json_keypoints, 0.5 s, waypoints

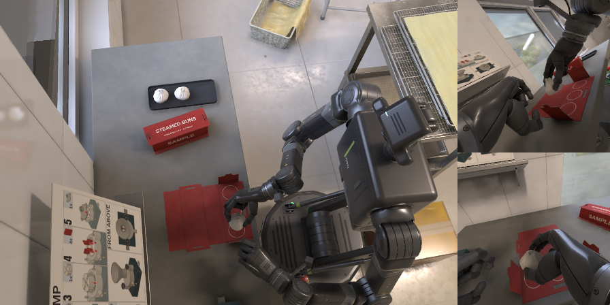R 423 68 90, 38 61 -70, 89 -44 10, 40, tips 15 18 124, 24 73 125, 6 73 126, -10 40 65, -21 39 59. L 407 162 89, 48 -51 -72, -50 52 -70, 14, tips 17 -26 106, 17 -68 108, 6 -43 74, -10 -40 66, -21 -39 59. Base. Camera 519 437 1443, -6 -41 -91, -100 9 3
{"right": {"points": [377.6, -5.1, 173.6, 396.1, 81.4, 87.2, 449.4, 55.0, 92.9], "thumb": [15.5, 18.4, 124.1], "index": [23.7, 72.9, 125.3], "middle": [6.0, 73.4, 125.7], "ring": [-9.6, 40.1, 65.3], "little": [-21.1, 38.9, 58.9]}, "left": {"points": [349.5, 222.9, 175.0, 398.6, 170.6, 77.3, 415.5, 153.1, 101.1], "thumb": [17.1, -26.5, 106.3], "index": [17.2, -67.7, 107.6], "middle": [6.1, -43.4, 74.4], "ring": [-9.5, -39.9, 66.0], "little": [-21.1, -39.0, 59.1]}, "base": [0.0, 0.0, 0.000]}

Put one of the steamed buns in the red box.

{"right": {"points": [376.9, 1.5, 168.4, 396.0, 87.8, 82.2, 447.7, 62.4, 87.7], "thumb": [15.3, 18.3, 124.5], "index": [23.7, 73.9, 125.3], "middle": [6.0, 72.9, 125.5], "ring": [-9.7, 40.1, 65.4], "little": [-20.9, 38.9, 58.9]}, "left": {"points": [349.6, 221.8, 176.0, 397.9, 170.2, 77.4, 415.1, 152.2, 101.4], "thumb": [17.0, -26.3, 106.6], "index": [17.0, -67.6, 107.6], "middle": [6.1, -43.4, 74.6], "ring": [-9.7, -39.8, 65.9], "little": [-20.6, -39.0, 59.9]}, "base": [-0.3, -0.6, 0.000]}
